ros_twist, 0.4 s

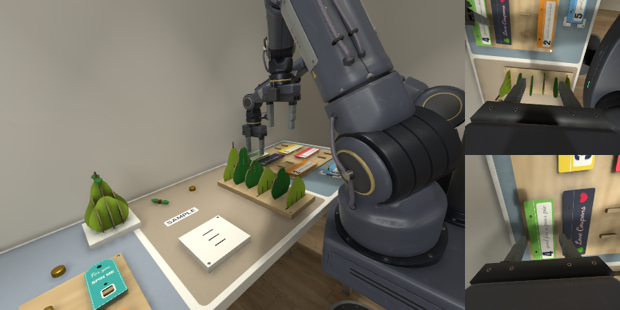R 632 -134 38, 0 0 -100, -100 0 0, 67. L 398 -11 206, 0 0 -100, -100 -1 0, 67. Base. Camera -4 543 343, 72 -61 -32, -66 -74 -8

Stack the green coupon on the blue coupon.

right_twist: {linear: {x: 0.006, y: 0.000, z: -0.021}, angular: {x: 0.00, y: 0.00, z: 0.00}}
right_gripper: {position: 0.067}
left_twist: {linear: {x: 0.000, y: 0.000, z: 0.000}, angular: {x: 0.00, y: 0.00, z: 0.00}}
left_gripper: {position: 0.067}
cmd_vel: {linear: {x: 0.000, y: 0.000}, angular: {z: 0.000}}
